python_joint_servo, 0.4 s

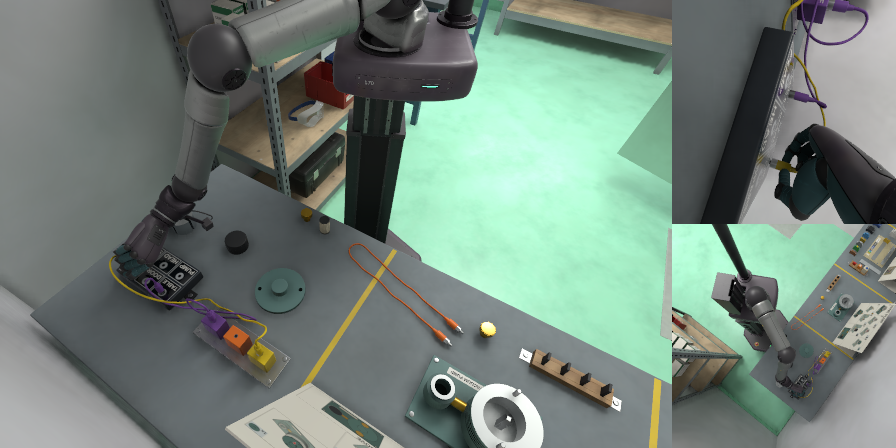R joints 52 99 -20 63 -26 -61 -43, 423 -559 49, 29 -84 -46, 95 31 4, 0, tips 16 36 106, 18 57 108, 6 45 63, -10 44 56, -22 42 51. Torso joints 905. Base. Camera 834 -36 752, -64 -6 -77, -9 100 0
arm.servo_j([0.910, 1.721, -0.351, 1.104, -0.461, -1.063, -0.755])
arm.gripper.move(0.000)
arm.move_thumb(0.016, 0.036, 0.106)
arm.move_index(0.018, 0.057, 0.108)
arm.move_middle(0.006, 0.045, 0.063)
arm.move_ring(-0.010, 0.044, 0.056)
arm.move_little(-0.022, 0.042, 0.051)
torso.move(0.905)
base.move(0.000, 0.000, 0.000)

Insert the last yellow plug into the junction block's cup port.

arm.servo_j([0.920, 1.758, -0.352, 1.064, -0.459, -1.054, -0.757])
arm.move_thumb(0.021, 0.059, 0.091)
arm.move_index(0.023, 0.035, 0.092)
